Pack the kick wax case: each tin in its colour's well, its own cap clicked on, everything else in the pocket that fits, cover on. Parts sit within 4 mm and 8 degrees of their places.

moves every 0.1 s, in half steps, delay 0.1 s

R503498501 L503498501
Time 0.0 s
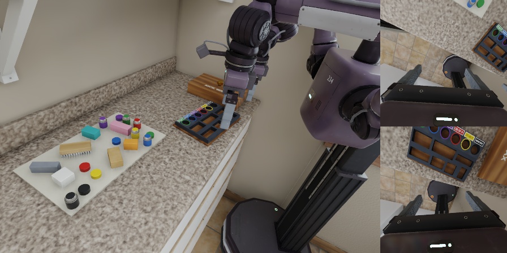C536 R572597451500600500516500599110e631496498 L533576371500600501516500599110e601508335

hold
L504498498
L504496491499498503500
L502492483498498505500
L502490474498498505500
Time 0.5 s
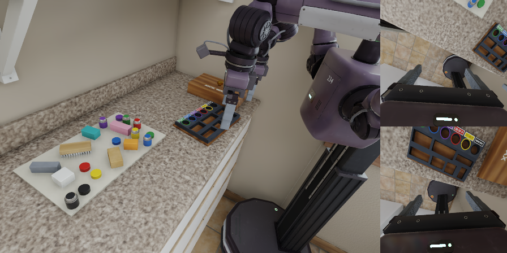C536 R572597451500600500516500599110e631496497 L533576370499600500516500599110e601508334

L503490467499498507500
L502490461497496508500e523498483
L504488455498496510500e527496483
R504500503 L506488452498496510500e531502477
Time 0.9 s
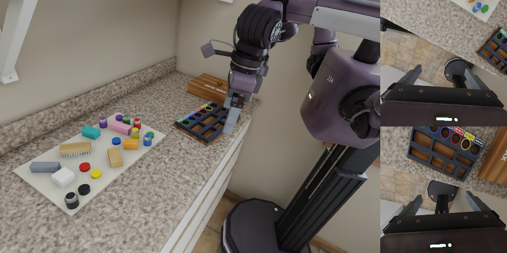C536 R572597451500600500516500599110e631495497 L533574362494600499514502599110e606508330

L509490448499494512500e533506473
L511492444498494513500e536508470
L512494442498496513500e537512467
L514498441499496512500e539516466
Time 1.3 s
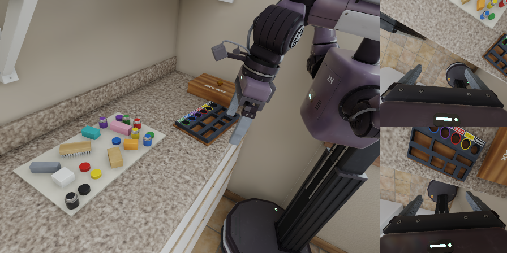C536 R572597451500600500516500599110e631496498 L534572350485599498510503599110e614509323

L515502442499496512500e541522465
L516506449502498512500e541528463
L516512453502500512500e540532461
L516518458502500512500e539538462
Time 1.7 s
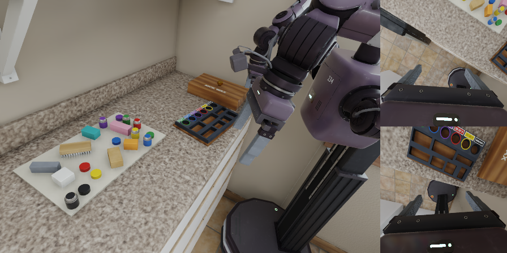C536 R572597451500600500516500599110e631496498 L537573337476597499507503600110e624515315

L516524467502502512500e535544464
L513528477505504513500e531550464
L508532489506506512500
L505538497508508511500
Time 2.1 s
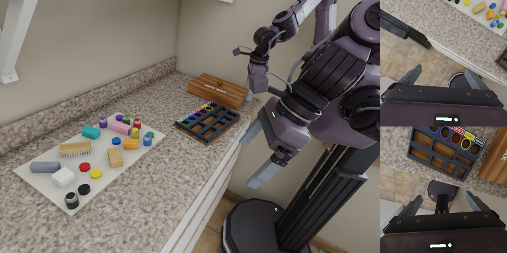C536 R572597451500600500516500599110e631496498 L540578329466594502509501600110e633525306

L502544508511510508500
L497550520514514506500e497568472
L494556532515518503500e486576473
L494560544518522500500e475578477
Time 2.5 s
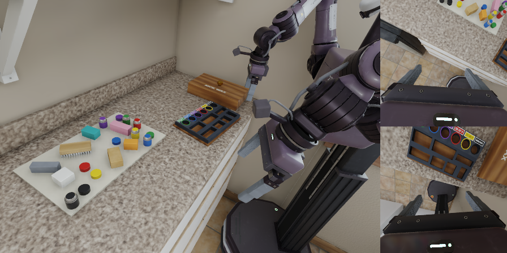C536 R572597451500600500516500599110e631496498 L539589330461591514517493598110e636540298

L491562557519524497500e462574484
L491560568519528497500e455566492
L491556577518532495500e446560497
L492550583514534497500e437552504
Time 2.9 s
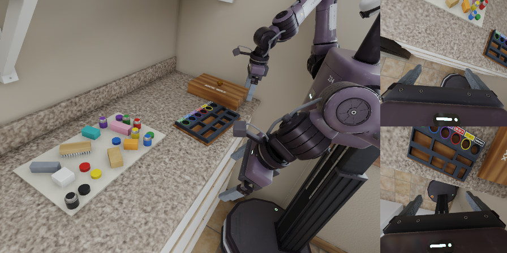C536 R572597451500600500516500599110e631496498 L537603342467588534535479591110e629556295

L494546589510536497500e435546509
Re497500499 L496538592506538499500e431536516
L500534590504540500500e431526520
L501528588501540502500e429512524
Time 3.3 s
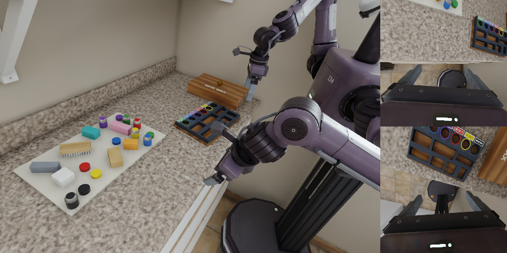C536 R572597451500600500516500599110e631496498 L535614361481585548558470576110e615566297

L506528580496540500500e430502530
L508522571492538502500e434492533
L506520560490536503500e438480532
L508518550487536505500e442476535
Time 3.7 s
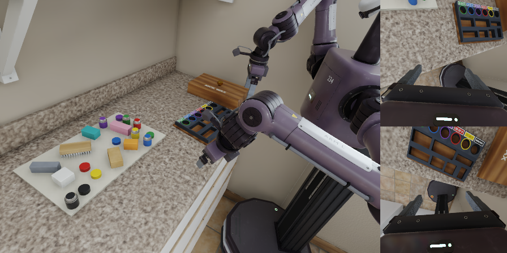C536 R572598451500600500516500599110e631496498 L535620379496586550579472555110e599566303

L507516539485534506500e448472534
L505514527483532507500e454464538
L499510516481528508500e460458537
L497508508480526506500e465454536
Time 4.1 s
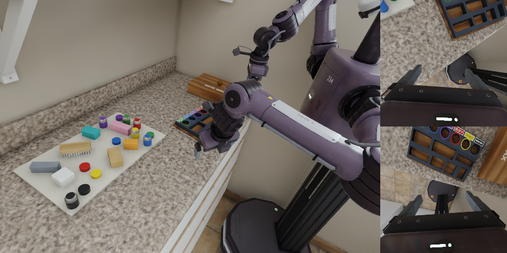C536 R572597451500600500516500599110e632496498 L536624388504592540592481534110e588559311

L497506499480524506500e471456535
L494502492480520506500e476458533
L491500487481518508500e481458533
L491498482481516508500e486460530
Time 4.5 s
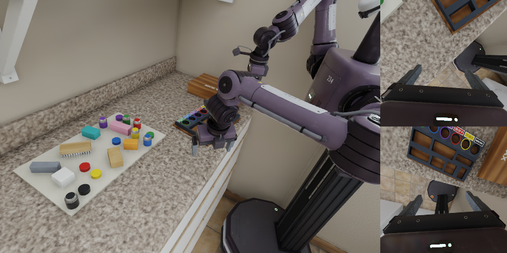C536 R572597451500600500516500599110e631495498 L534626387506597525598489519110e582550318

L492494480480514506500e488464529
L489492479482512505500e490466528
L489492479485508506500e494468523
L492490481487506505500e497472520
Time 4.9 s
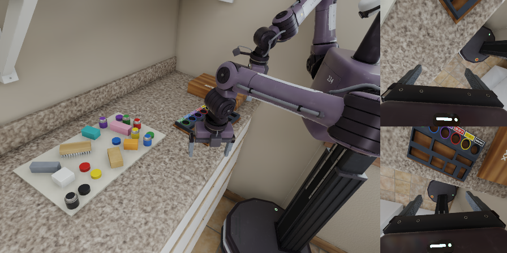C536 R572597451500600500516500599110e631496498 L531625383504599511600495509110e580541324

L493490483488506504500e495478521
L494492485490506503500e497482515
L497494490493504504500e498488513
L497496495e497492511
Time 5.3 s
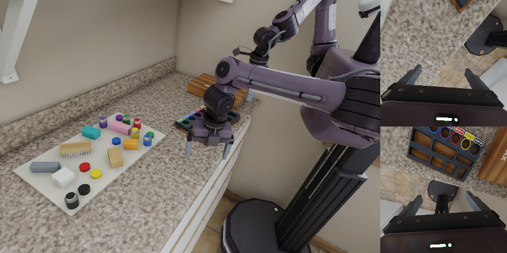C536 R572597451500600500516500599110e631495498 L529623378501600502600499504110e580536327

L501496497498500501500e497496506
L503496501
hold
hold
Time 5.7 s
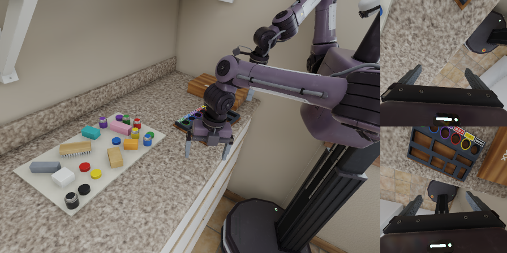C536 R572597451500600500516500599110e631495498 L529623378500600500600500504110e580535327

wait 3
L505496504
hold
hold
L503498501
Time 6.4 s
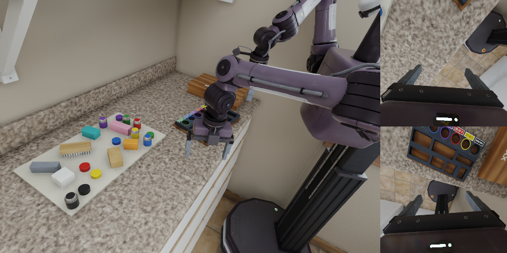C536 R572597451500600500516500599110e631495498 L529623378500600500600500504110e580535327

B500502497
B501509487
B503518475
B505526463
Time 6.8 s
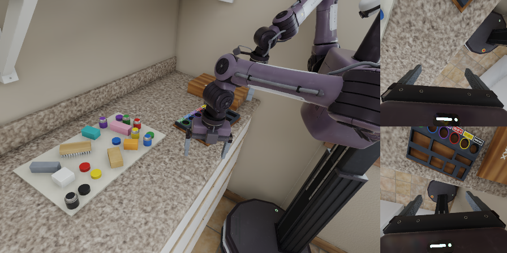C536 R573597452500600500519500598110e632495497 L527622380500600500600500501110e578535327

B507533452
B508539443
B509544436
B510548431
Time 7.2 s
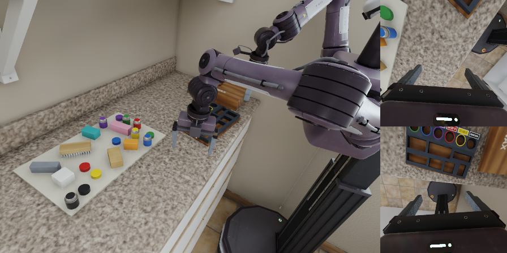C536 R572597450500600500534500594110e638495487 L516623386500600500599500485110e560535327

B511550427
B511551426
B511551426
B511549429
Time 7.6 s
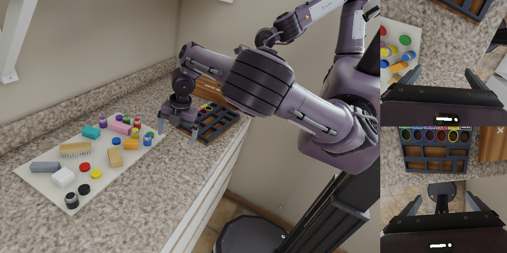C536 R571597448500600500555500584110e643495470 L502623399500600500593500463110e533535331

B510545435
B509540442
B507534450
B505527460
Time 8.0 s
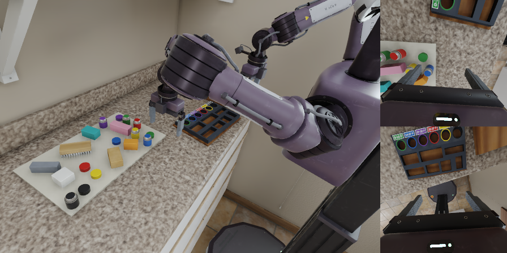C536 R570597447500600500570500572110e645495453 L492623412500600500584500446110e508535341

B503519471
B502511484
hold
hold
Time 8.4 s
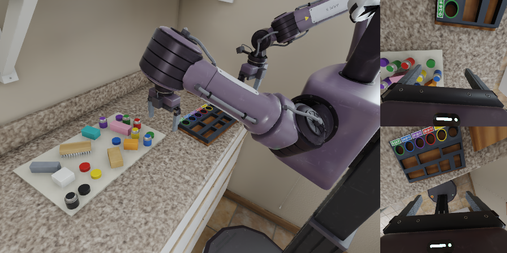C536 R570597447500600500575500566110e645495446 L490623418500600500580500440110e498535347

B500500500
R502494499 L502492499
R501480497e494482501 L501482497e500482504
R501466497e494464501 L501466497e499466507
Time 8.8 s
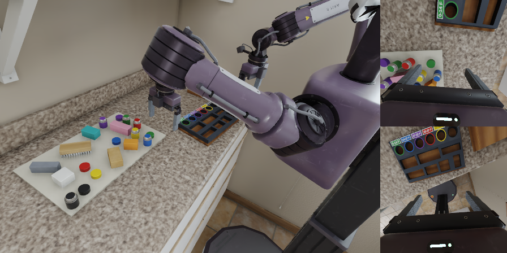C536 R570596447500600500575500566110e645495446 L490621418500600500580500440110e498535346

R504456498e496458500 L502454499e499458507
R504448500e499460498 L504446500e501456506
R504450500e500460500 L505450502e501458506
R504458500e495462503 L504458500e499460507
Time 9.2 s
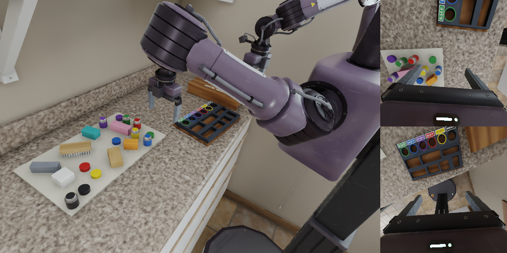C536 R570586447500600500575500566110e646487445 L490611418500600500580500440110e498526346

R503460501e494462501 L502460499e501460506
R500460500e494462501 L502460499e501462506
R502462499e494462501 L504462498e498464505
R504464498e495462503 L504462498e498464505
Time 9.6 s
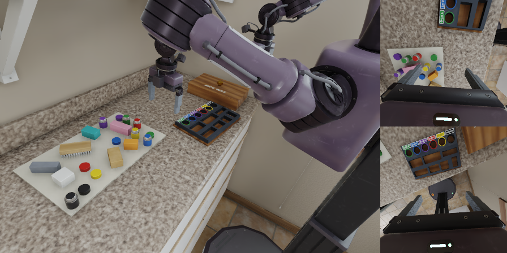C536 R570577447500600500575500566110e646478445 L490602418500600500580500440110e498517346

R504462500e495462503 L504460500e499462507
R504462500e495462503 L504460500e499462507
R504470500e489464506 L503470501e497464508
R504486500e488476504 L502484499e497478508
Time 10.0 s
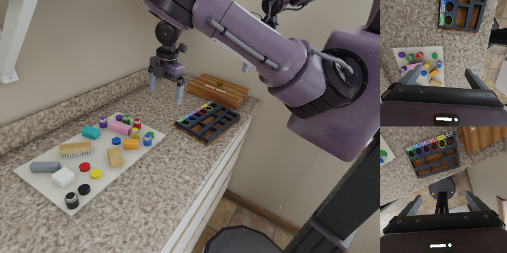C536 R570569447500600500575500566110e646469445 L490594418500600500580500440110e498508346

Re492494502
hold
R502496499
L504496500
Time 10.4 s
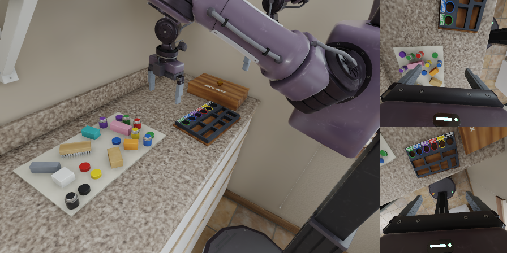C536 R570568447500600500575500566110e645466446 L489593418500600500580500440110e498505346

R506498499500500500491 L504498500500500500492
R512502494500504500500e501504511 L494506505502492499500
R522506486500510500480e509510527 L477518512502480499474
R530508480500514500500e514514536 L456532523505464497500
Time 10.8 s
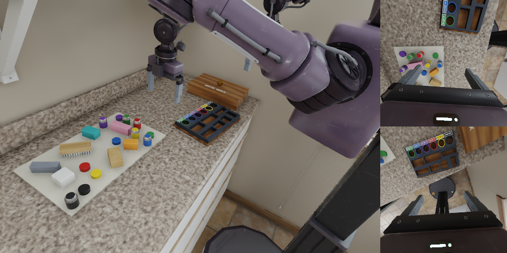C536 R571568446500600500577500564096e645466447 L488594419501600501583500444110e497506347

R534510475500518500489e515516537 L436546533508448498460
R536512474500520500500e515518537 L425554537510440497471
R538512473500518500489e513520538 L424554540511438499467
R538510473500518500500e513522538 L423556538512436501500
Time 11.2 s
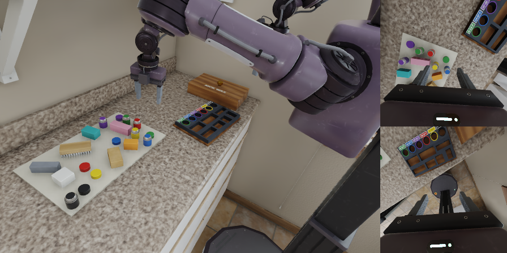C536 R578571441500600500585500553072e650470455 L473605427502600507598500480061e495513353

R538510473500518500489e511524537 L423558538512436501491
R536510474500518500500e507526535 L426562536511440503500
R536510474500520500491e504524534 L434568533511446503500
R534510475500518500500e504518525 L455564521508464503500
